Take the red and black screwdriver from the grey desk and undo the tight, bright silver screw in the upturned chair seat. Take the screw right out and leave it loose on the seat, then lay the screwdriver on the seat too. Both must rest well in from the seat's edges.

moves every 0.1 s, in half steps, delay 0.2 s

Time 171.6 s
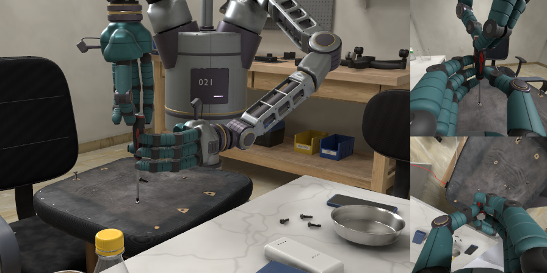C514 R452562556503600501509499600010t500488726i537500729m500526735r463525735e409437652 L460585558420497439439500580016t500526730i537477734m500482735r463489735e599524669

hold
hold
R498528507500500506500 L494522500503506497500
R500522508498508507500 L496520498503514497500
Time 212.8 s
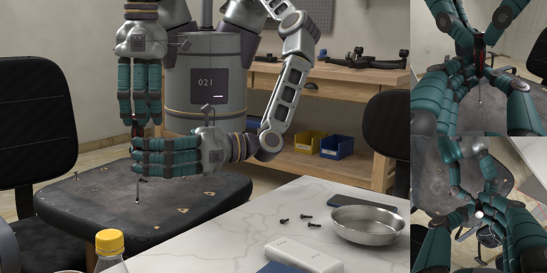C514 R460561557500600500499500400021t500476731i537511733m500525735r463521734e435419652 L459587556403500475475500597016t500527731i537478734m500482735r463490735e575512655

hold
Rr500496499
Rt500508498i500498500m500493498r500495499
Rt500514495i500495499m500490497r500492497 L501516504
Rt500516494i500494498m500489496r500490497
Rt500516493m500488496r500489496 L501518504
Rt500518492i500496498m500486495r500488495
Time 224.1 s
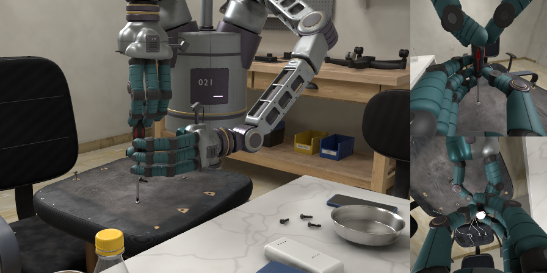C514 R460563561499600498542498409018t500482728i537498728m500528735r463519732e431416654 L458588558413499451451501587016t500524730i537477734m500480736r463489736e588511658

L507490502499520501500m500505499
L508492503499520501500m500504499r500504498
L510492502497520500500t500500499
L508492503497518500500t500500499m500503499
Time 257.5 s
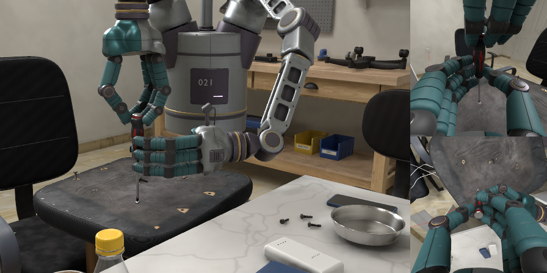C514 R455561560501600500588500548022t500474732i537507732m500524735r463519735e415426654 L460586557403500475475500597017t500525731i537476734m500480734r463488734e574510654

Rt500494500i500508501m500506500r500508500
Rt500493500i500515502m500503500r500509500
Rt500495500i500515502m500501500r500506500
Rt500499500i500511502m500498500r500502500
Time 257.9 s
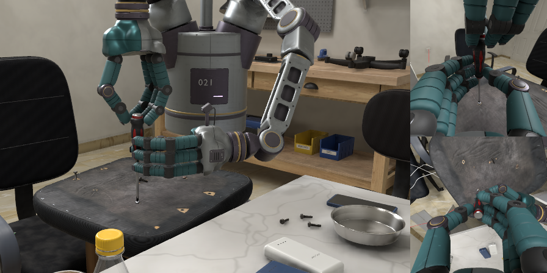C514 R455561560501600500588500548032t500469732i537515733m500529735r463526735e415426654 L460586556403500475475500597017t500525731i537476734m500480734r463488734e574510654

Rt500503500i500506501
R500498503t500503500m500499500
R498498504
R498496504
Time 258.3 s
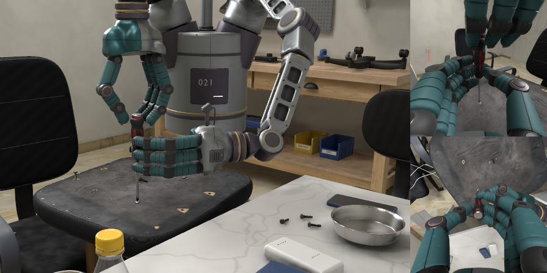C514 R455561560501600500588500548030t500469732i537527735m500527735r463528735e415426654 L460586556403500475475500597017t500525731i537476734m500480734r463488734e574510654

hold
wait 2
Rt500503500i500497500m500497500r500496500
Rt500505500i500495500m500495500r500494500
R501498501t500505500i500495500m500495500r500494500
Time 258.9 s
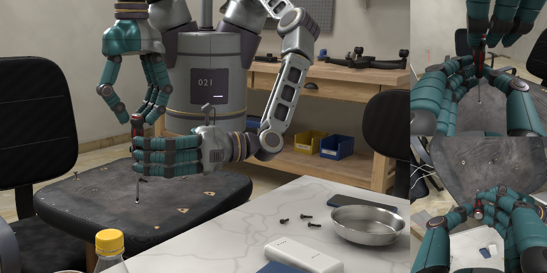C514 R454561561501600500588500548029t500470732i537527735m500527735r463528735e414426654 L460586556403500475475500597017t500525731i537476734m500480734r463488734e574510654

Rt500505500i500495500m500494500r500494500
Rt500505500i500495500m500495500r500494500
Rt500499500i500495500m500494500r500499500
Rt500499500i500495500m500500499r500500499
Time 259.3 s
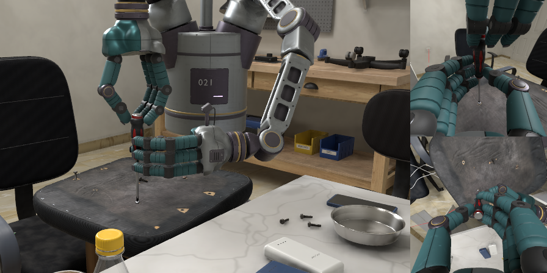C514 R454561561501600500588500548019t500475732i537521735m500522735r463522735e414426654 L460586556403500475475500597017t500525731i537476734m500480734r463488734e574510654

Ri500495500
Ri500495500m500501499
Ri500495500
Ri500495500
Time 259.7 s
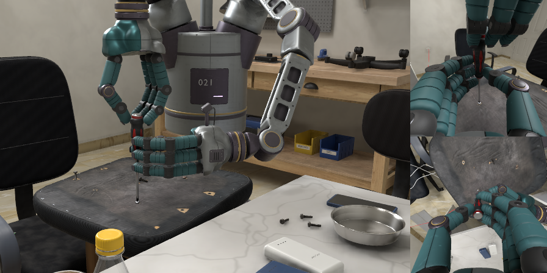C514 R454561561501600500588500548019t500474732i537515735m500521734r463522735e414426654 L460586556403500475475500597017t500525731i537476734m500480734r463488734e574510654

Rt500504499i500499500m500499500r500498500
Rt500508497i500498498m500497499r500496498
Rt500510496i500498498m500496498r500495498
Rr500495498
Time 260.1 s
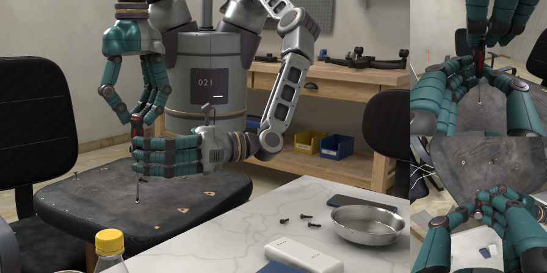C514 R454561561500600500588500548018t500475732i537511734m500521734r463522735e414426654 L460586556403500475475500597017t500525731i537476734m500480734r463488734e574510654

Rm500495498r500494498
Rt500507498i500499500m500495499r500493498
hold
Rt500507498
hold
Rt500508497i500499499
Rm500495498
Rr500492497
Rt500509497i500499500
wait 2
Rt500504499m500497499r500496499
Rt500499500m500499500r500499500
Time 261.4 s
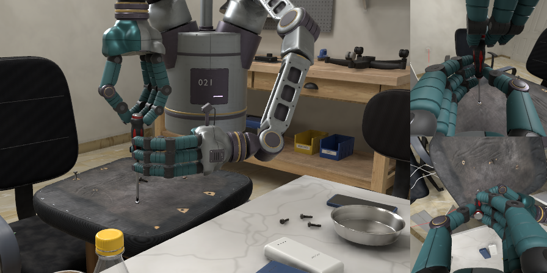C514 R454561561500600500588500548015t500477731i537507732m500520734r463522735e414426654 L460586556403500475475500597017t500525731i537476734m500480734r463488734e574510654

Rt500499500i500502500m500501500r500501500
Rt500498500i500503500m500502500r500502500
Rt500498500i500504500m500503500r500503500
Rt500497500i500504500m500503500r500503500
Rt500492500i500512501m500506500r500506499
Rt500491500i500515502r500504500
Rt500495500i500513502r500502500
